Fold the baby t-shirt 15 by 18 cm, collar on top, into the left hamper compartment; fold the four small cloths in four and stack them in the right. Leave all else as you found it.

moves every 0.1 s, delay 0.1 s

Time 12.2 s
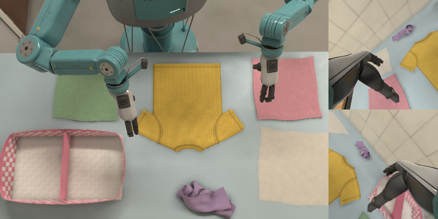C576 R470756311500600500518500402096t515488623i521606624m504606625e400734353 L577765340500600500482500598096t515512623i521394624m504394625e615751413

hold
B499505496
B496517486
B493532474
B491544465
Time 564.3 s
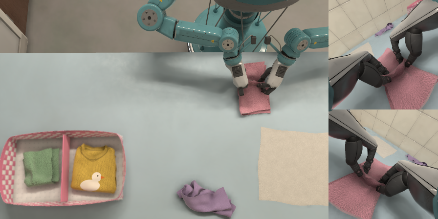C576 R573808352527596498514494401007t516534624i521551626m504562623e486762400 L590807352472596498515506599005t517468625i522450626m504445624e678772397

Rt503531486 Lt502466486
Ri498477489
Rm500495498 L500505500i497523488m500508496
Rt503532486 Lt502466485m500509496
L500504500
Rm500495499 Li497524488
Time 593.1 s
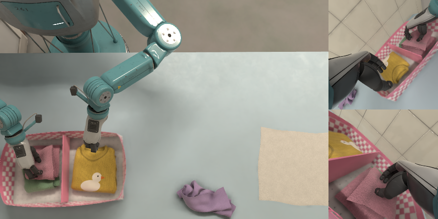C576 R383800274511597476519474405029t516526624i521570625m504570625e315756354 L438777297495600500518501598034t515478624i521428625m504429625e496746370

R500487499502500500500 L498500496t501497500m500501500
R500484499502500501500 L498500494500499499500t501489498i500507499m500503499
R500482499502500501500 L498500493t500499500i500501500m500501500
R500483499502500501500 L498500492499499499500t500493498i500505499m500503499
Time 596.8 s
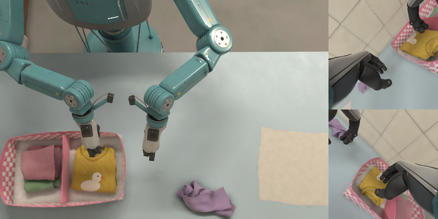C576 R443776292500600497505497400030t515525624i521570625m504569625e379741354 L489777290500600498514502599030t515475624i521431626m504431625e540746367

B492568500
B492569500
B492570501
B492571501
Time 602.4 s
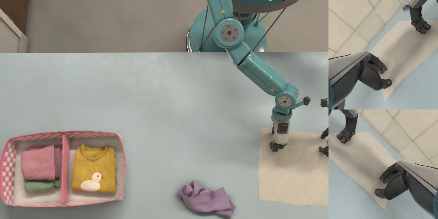C576 R600808300500600498497498400030t515525624i521570625m504569625e549747376 L645808295500600498517502599030t515475624i521431626m504431625e680756385

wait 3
R500501500 L500501500
R500502500
R500502500
R500502500 L500501500
R500502500
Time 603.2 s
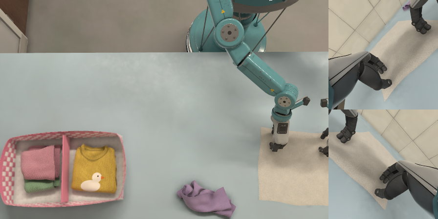C576 R600809300500600498497498400030t515525624i521570625m504569625e549747376 L645809295500600498517502599030t515475624i521431626m504431625e680756385

L500502500
hold
hold
Rt501499500
Rt501499501
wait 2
L500501500
R499502502t501498500 L500501502
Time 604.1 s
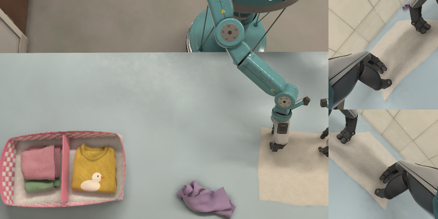C576 R600809300500600498497498400029t515525625i521570625m504569625e549747376 L645809295500600498517502599029t515475624i521431626m504431625e680756385

R499502505 L499501505t500501501
R499502509 L499502509
R498502512500499500500 L499502512
R498502514 L499502515
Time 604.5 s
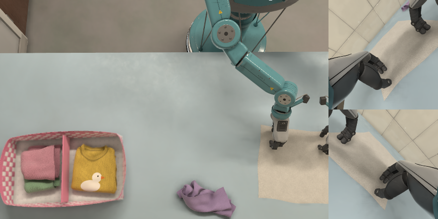C576 R600809302500600498497498400030t516525624i521570625m504569625e546748375 L645809298499600498517502599028t515474624i521431626m504431625e682757387

R497503517 L498502518500499500500t500503500
R497503521 L498502521
R497503523500499500500 L497502524t500503500
R496503525t499497500 L497502526t500503501
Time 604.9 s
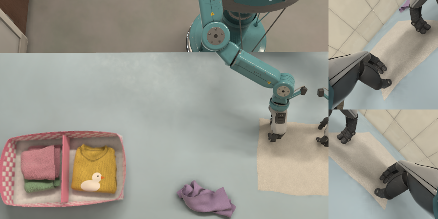C576 R599809311501600497499497400029t516525624i521570625m504569625e536751375 L644809307500600498516502599029t515475624i521431626m504431625e689759393

R496503527501499501500 L497502528500499500500
R496503528501499501500t499497501 L497502529t501503501
R496503529 L497503531501499500500
R495503531500499500500 L497503532501499500500t501504500
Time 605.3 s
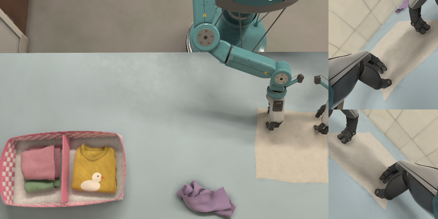C576 R597809322500600497500497400030t515525624i521570625m504569625e529754376 L642809319500600497514503599029t515475625i521431626m504431625e695761399

R495504532 L497503533
R495504532501499501500 L497503534500499500500
R496503532501499501500t500496500 L496502534
R496503533 L496502534501499500500
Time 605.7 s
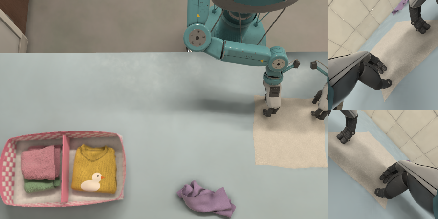C576 R596809334500600497501497400029t515525624i521570625m504569625e524757377 L641809331500600497513503599030t515476624i521431626m504431625e699762405

R495503533500499500500 L496503534501498500500
R495503532501498501500t500497501 L496503533
R495503531 L497503533500499500500
R496503530 L497503532
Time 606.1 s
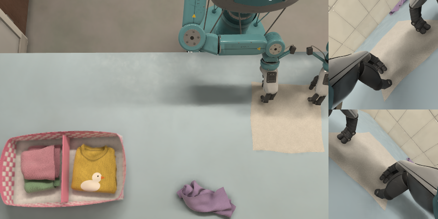C576 R594809349500600498503498400030t515524624i521570625m504569625e519761380 L639809347500600497511503599030t515476624i521431626m504431625e704763413

R496503529500499500500 L497503531
R496503528 L497502529501499500500t500502501
R496504527 L497502527
R497503524500499501500 L497503525500499499500
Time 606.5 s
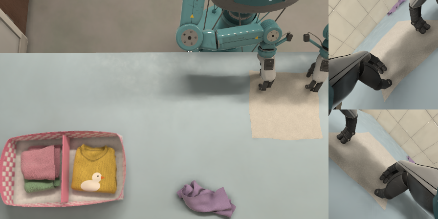C576 R593809359501600497504497400030t515524625i521570625m504569625e518763382 L638809358499600498510502599030t515476624i521431626m504431625e706764417

R497503522 L497503523
R497503520 L498502521
R497503517 L498502517
R498503514501499501500 L499502514500499500500t501504500
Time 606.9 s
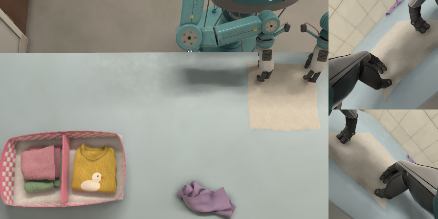C576 R592809368500600497505497400030t515524625i521570625m504569625e518766384 L637809367500600498509502600029t515475625i521431626m504431625e707764421

R498502510 L499502511
R499502508t499497500 L499502507
L500502504t500503500
R500502502
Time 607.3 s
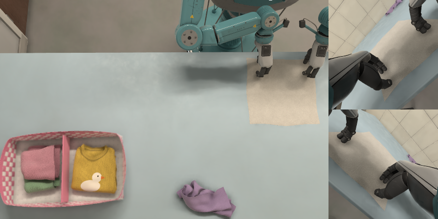C576 R591809371500600498506498400031t515524625i521570625m504569625e518768385 L637809371500600498508502600030t516476624i521431626m504431625e708765423

Rt500498500
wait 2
R499500500t500496500i500502500m500502500 L500499500t499505501i500498500m500498500
R499498499500499500500 L499497500500501500500
R500494498500498499500 L498494500500503501500
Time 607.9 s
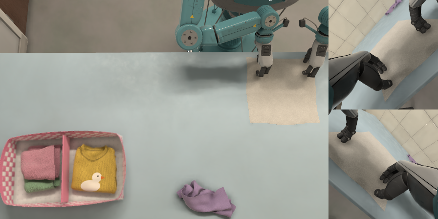C576 R591808371500600498507498400035t515521624i521571625m504570625e518767385 L637808371500600498509502600035t515480625i521430626m504429625e708765423

R501491497500497499500t500501500m500501500 L498491500500503500500t500499500
R500490497500496500500 L498490500501504500500t500497500
R500491496500495500500 L498491499501505500500
R501493494500494500500t500501500 L498493499500505500500
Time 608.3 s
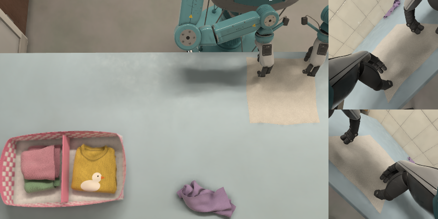C576 R591805370500600498511498401035t515521624i521572625m504571625e517766384 L636805371500600499514501599035t515479625i521429626m504429625e708764422

R502493492500493500500 L497494500500506500500
R503493489500492500500 L496495500500509500500
R504494486500490500500 L495495500501511500500
R505494483500487500500e491485493 L495495500501513500500
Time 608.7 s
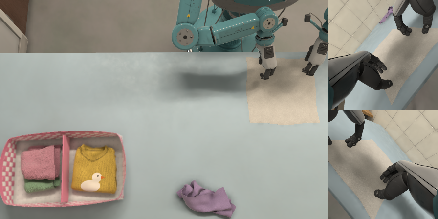C576 R593802366500600498525498403035t515522624i521572625m504571625e514761382 L634802371500600499527501596034t515478625i521429626m504429625e710760421

R506494481500486500500e491483493 L494495500500514500500
R507494479501485500500 L494495500500515500500
R507495478501484500500 L494495500501516500500
R508495477500483500500 L493496500501517500500
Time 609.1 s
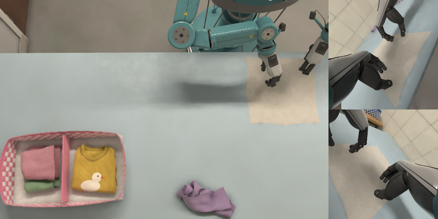C576 R595799357500600500546500411035t515522624i521572625m504571625e510755379 L632800371500600500548500588034t515478625i521429626m504429625e712756420

R508495477500483500500 L492497500500517500500
R508496478500483500500 L493497500500516500500
R508497478500484499500 L493497500500516501500
R509497480500484499500 L493499500501516501500
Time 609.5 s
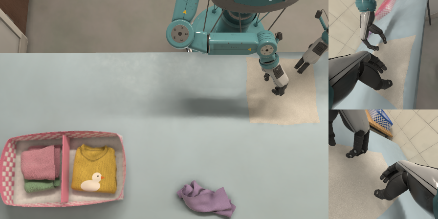C576 R599798348500600500564500423035t515522624i521572625m504571625e510751377 L629799371500600500566500576034t515478625i521429626m504429625e712755418

R508498481500485500500 L493500500501515500500
R508500482500485500500 L492500500500515500500
R509501483500485499500 L491500501500515500500
R509502482500484499500 L490501501500516501500
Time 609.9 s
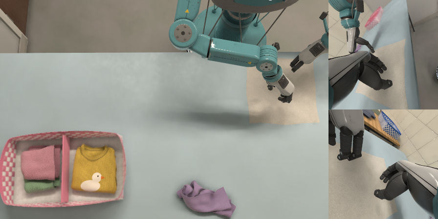C576 R603797339500600500581500442035t515522624i521572625m504571625e513746375 L625798371500600500583500556034t515478625i521429626m504429625e711753415

R510503482500483499500e514492494 L489502502500517501500
R510504482499483499500 L489503501500517501500
R511503481499482500500 L488504501500518501500e492500487
R511504482499482500500 L488504502500517501500
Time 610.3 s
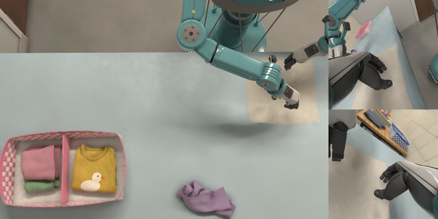C576 R607799331501600500594499465035t515522624i521572625m504571625e521744373 L620800372499600500594501533034t515478625i521429626m504429625e708754410

R511505483499483499500 L488504502499516500500
R510507484499485499500 L489505502500515500500
R509506485499486499500 L490505501500514501500
R508506488499488500500 L491505502500512501500
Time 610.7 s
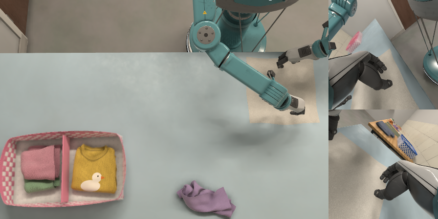C576 R611801324502600500599498487035t515522624i521572625m504571625e534746373 L615802373498600500599502511034t515478625i521429626m504429625e704756405

R506507490499490500500 L493505502500510500500
R504507493499493500500 L495505501500507500500
R503507495500496500500e520494502 L497505500500505500500
R502507498500498500500e513496502 L498506500
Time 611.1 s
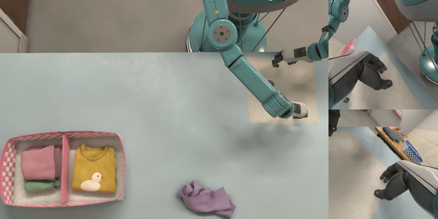C576 R614804322503600500600497498035t515522624i521572625m504571625e546744374 L613804373498600501600502499034t515478625i521429626m504429625e701757403

R500507498 L499507500
R499508500 L500508500
R500508500 L500509500
R500507500 L500508500
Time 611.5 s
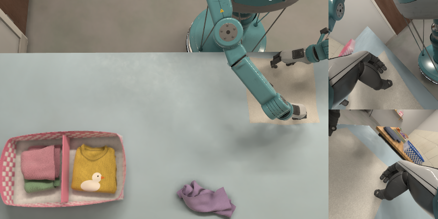C576 R614807321503600500600497499035t515522624i521572625m504571625e549745375 L613807373498600501600502499034t515478625i521429626m504429625e701758404

R500505500 L500505500
L500502500
R500501500
hold
hold
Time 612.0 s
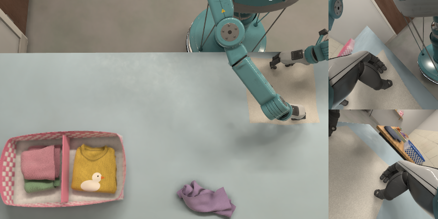C576 R614809321503600500600497499035t515522624i521572625m504571625e550745376 L613809373498600500600502499034t515478625i521429626m504429625e701759404

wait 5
R500501500
L499501500
R501502500 L499502500
hold
R500502500t500501500 Lt500499499
L500502500
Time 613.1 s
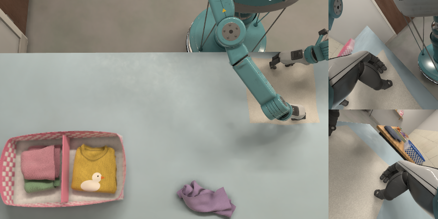C576 R614809321503600500600497499035t515522624i521572625m504571625e551745376 L613809373498600500600502499034t515478625i521429626m504429625e700759404

hold
L500502500
hold
R500503500 L500502500
hold
Rt500501500 Li500499500
hold
